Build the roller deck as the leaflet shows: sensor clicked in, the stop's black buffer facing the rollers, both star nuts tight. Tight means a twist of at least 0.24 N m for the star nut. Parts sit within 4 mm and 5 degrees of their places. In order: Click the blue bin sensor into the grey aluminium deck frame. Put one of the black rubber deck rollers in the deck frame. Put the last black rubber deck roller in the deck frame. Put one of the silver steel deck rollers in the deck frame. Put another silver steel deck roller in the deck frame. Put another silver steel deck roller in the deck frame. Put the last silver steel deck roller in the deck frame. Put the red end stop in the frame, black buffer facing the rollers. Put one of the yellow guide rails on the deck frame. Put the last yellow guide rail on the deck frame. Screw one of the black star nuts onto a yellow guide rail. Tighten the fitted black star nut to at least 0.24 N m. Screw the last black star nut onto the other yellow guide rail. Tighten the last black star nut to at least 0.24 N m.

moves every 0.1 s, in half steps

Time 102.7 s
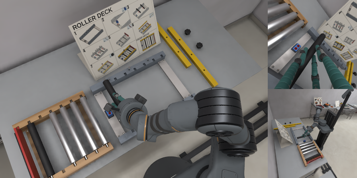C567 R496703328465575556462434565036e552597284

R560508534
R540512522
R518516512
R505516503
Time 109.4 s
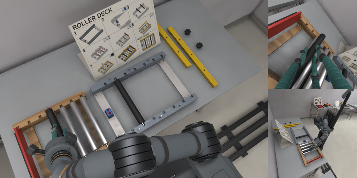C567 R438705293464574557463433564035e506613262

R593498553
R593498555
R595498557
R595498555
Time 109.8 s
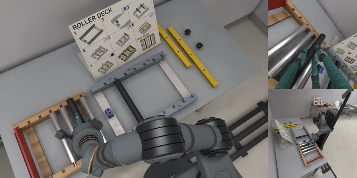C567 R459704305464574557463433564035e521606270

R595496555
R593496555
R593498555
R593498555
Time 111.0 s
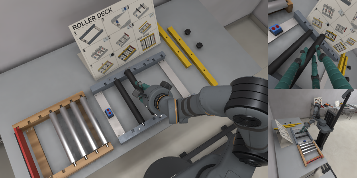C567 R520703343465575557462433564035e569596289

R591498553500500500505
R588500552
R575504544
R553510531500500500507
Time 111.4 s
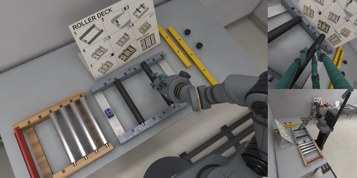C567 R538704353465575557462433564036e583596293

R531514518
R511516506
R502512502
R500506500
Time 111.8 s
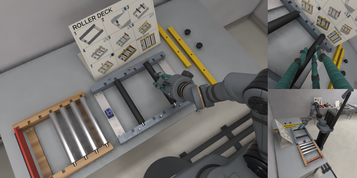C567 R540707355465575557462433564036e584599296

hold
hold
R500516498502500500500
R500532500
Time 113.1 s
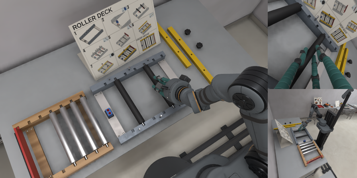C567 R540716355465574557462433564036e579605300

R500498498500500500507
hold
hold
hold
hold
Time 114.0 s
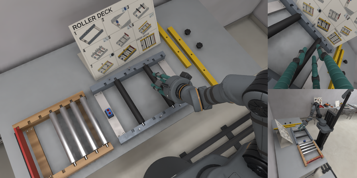C567 R536704352465574558463433564043e582598294

R418466453
R409486447500500498500
R405496445
R407498445
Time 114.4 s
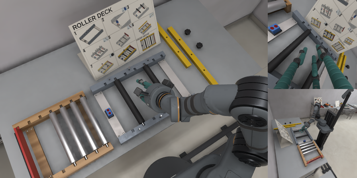C567 R517701341466574557462433564040e571595289

R407500445500500500500
R407500445498500500500
R407500445
R407498445
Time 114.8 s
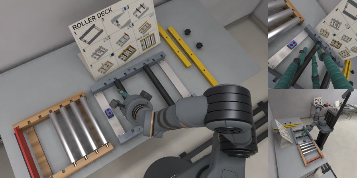C567 R496701328466575556462434565040e555596285

R409498445
R407498445
R407500447500500500500
R407500445e435522469
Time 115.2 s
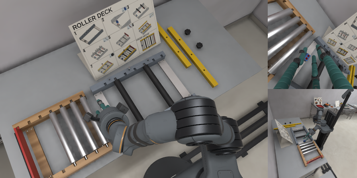C567 R476701316466576556462434565040e539598279

R409498445
R411498444
R407498445
R407500447
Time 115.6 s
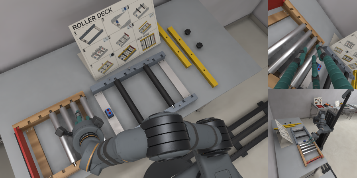C567 R455701303466576556462435565040e523603272

R409502445498498500500
R411508446
R425528454
R443550468
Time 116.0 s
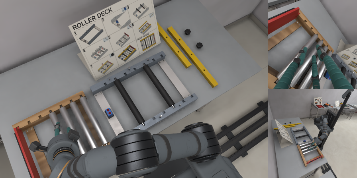C567 R437706292467577555461436566040e508610264

R469554484
R491550495e485540496
R502536502
R505522503
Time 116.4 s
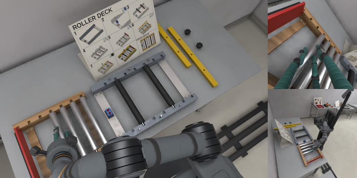C567 R435715291466576556462435566040e502619261

R500512500
hold
R500502500
hold
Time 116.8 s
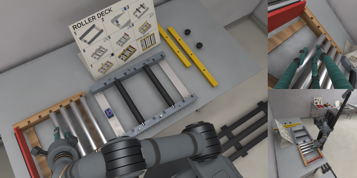C567 R435716291466576555461435565040e502620261

hold
hold
R502500500500500500494
hold
hold
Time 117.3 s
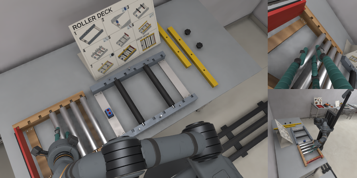C567 R435716291466576555461435566036e502620262

hold
R500482502500500500490
R502454502500500500490
R522438513500500500490
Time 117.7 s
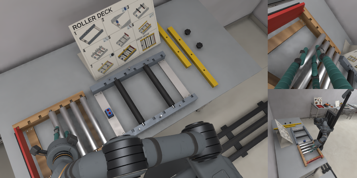C567 R435712291466576555461435566036e504617262

R555442532
R582460551
R593480557
R595492557
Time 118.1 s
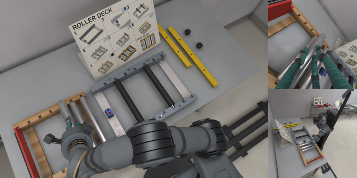C567 R451703301465576555461435565035e518606269

R595498555
R595500555
R593498557e574482534
R595498557
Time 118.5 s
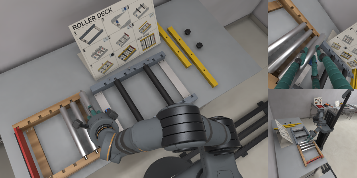C567 R472703313465576555461435565035e534601277

R597500557
R595498557
R593500557500502498500
R595500555
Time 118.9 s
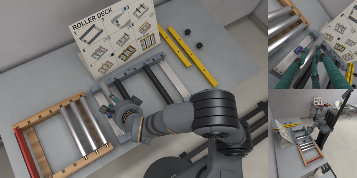C567 R493703326466576555461435565035e550597283

R595498555
R595498555
R595498557
R595500557
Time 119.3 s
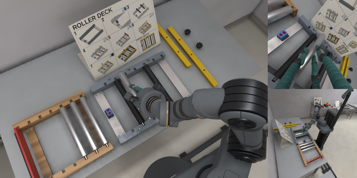C567 R513702339466576555461435565035e566595288

R595500557
R593498555
R593498555
R593498555500502500505
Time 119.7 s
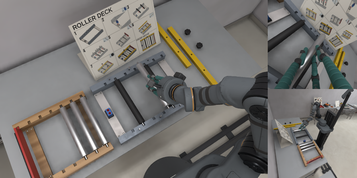C567 R534703351466576555461435566035e582595292

R593500553
R577504543
R555512530502498500507
R531516520
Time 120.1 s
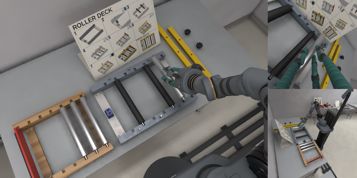C567 R551704361466576556462435566036e593597295

R513516508
R502512502
hold
R498500498
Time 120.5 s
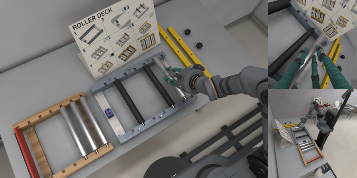C567 R552707362466576556462435565036e593599297

hold
hold
hold
R500516500
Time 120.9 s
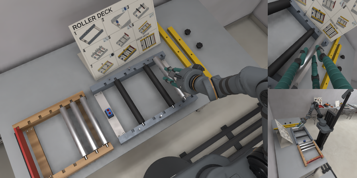C567 R552707362466576556462435565036e593599298

R500534500502500502500
R500536498
R502526498e493520509
R502516498e497516505
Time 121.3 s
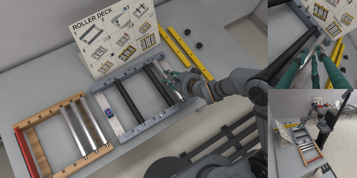C567 R552715362466575557462434565036e590604301

R500512498
R500508500
hold
hold
hold
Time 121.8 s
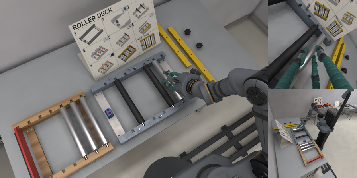C567 R552716362466575557462434565036e589606302

R500500498500500500510
R500500498500500500507
hold
hold
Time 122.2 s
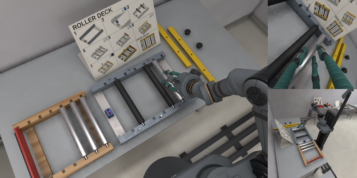C567 R552716362466575557462434564043e589606302

hold
hold
R500470500
R495440497
R471434482
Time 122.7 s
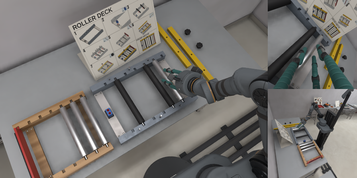C567 R552710362466575557462434564043e591601298

R440446466500500500497
R416468454
R407486447
R407496445498500498500
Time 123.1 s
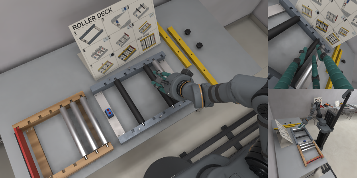C567 R536701352465575557462434565040e584596291

R409498445
R409500445
R407500445
R407500445
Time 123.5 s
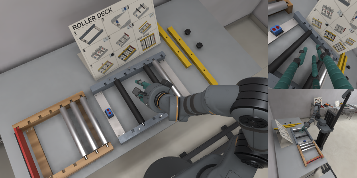C567 R515701340466576556462434565040e569595288

R407500445
R405498445
R407498445
R407498445
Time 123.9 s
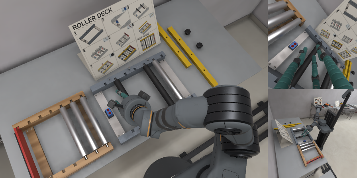C567 R495701327466576556462435565040e553596284

R407500445500500500500
R407500445498500500500
R407498445e433520473
R409498445e437522471
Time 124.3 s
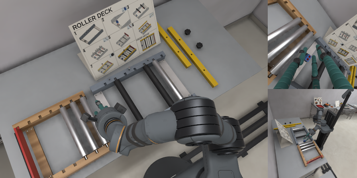C567 R474701315467577555461436566040e537600278

R409498445e431524470
R407502445e428526466
R409510447500500500500e428528466
R423528455e433538469
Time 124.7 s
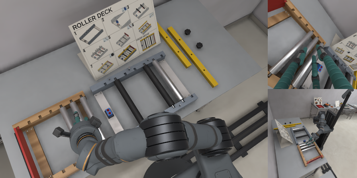C567 R454702302467577555461436567040e521605271

R440546464
R469554482
R491552495
R502538502
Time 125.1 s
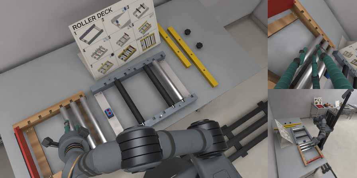C567 R445713297468577555461436566040e510614266

R502522502
R500512500
hold
hold
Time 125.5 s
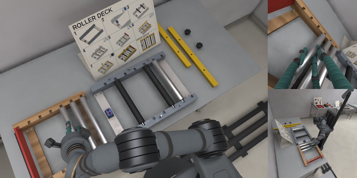C567 R446716297467577555461436566040e509617266

hold
R502500502500500500494
hold
R500500500
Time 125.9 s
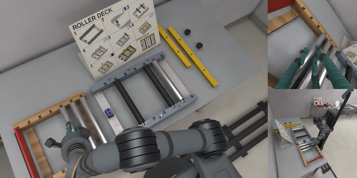C567 R446716298467577555461436566036e510616266

hold
R500496500500500500464
R502470502
R509444505
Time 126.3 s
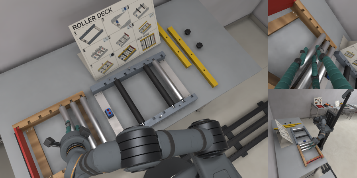C567 R446712298467577555461436566036e511615267

R537440521
R567452541500500500500
R586470552
R591486555
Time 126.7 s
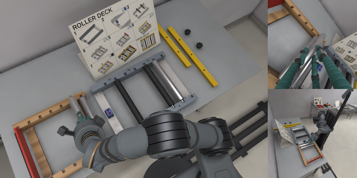C567 R461703307466577554461436566035e524604272

R593494555e575478531
R593498553
R595498555
R593500555
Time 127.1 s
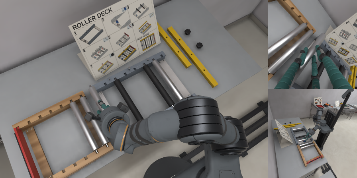C567 R481703319466576555461436566035e540600279

R593500555
R591500553
R593498553
R593498553
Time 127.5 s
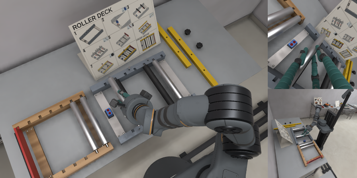C567 R501702331466576555461436566035e556597285

R593498555
R591500553500502498505
R588502552
R582502549
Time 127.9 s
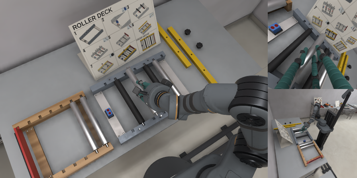C567 R521703343467577555461436567036e571595289

R564508537500500500506
R542514524
R518516512
R505516503
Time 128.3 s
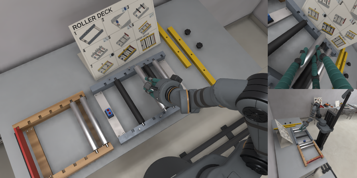C567 R529706348467577555461436567036e577597292

R500508500
R500502498
R500500498
Re505504493
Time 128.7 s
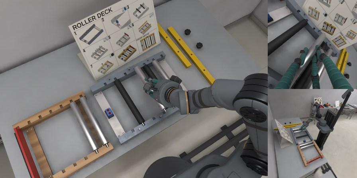C567 R529707348467577555461436566036e576598292

hold
hold
hold
R500516500
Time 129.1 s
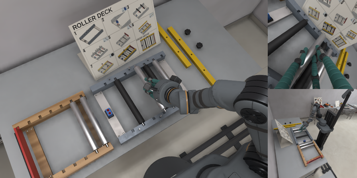C567 R529708348467577555461436566036e577599291

R502532500
R500532500
R500524500
R500518500
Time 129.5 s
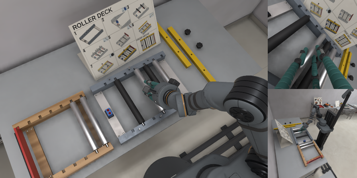C567 R529715348467577555461436566036e574604293

R502512500
R502506500
R502502500
hold
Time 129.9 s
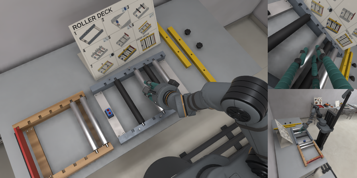C567 R529716348467577555461436566036e573605294

hold
R500500500500500500510
R500500500500500500507
hold
hold
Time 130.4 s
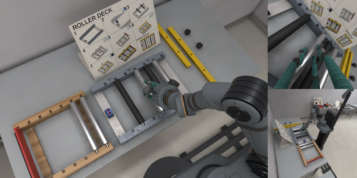C567 R529716348467577555461436567043e573605294

R500500500
hold
hold
R500472498
R493444495
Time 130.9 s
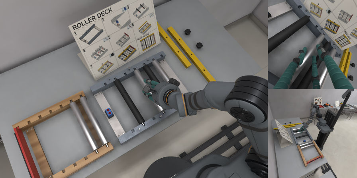C567 R529711348467577555461436566043e574603293

R471436482
R443444468500500500497
R423464455
R414484448
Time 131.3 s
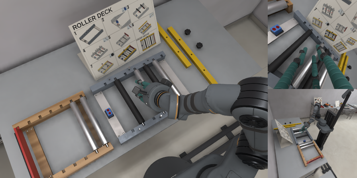C567 R516701340466577554461436567040e572595288

R411494446
R409498447
R409500447
R411500446
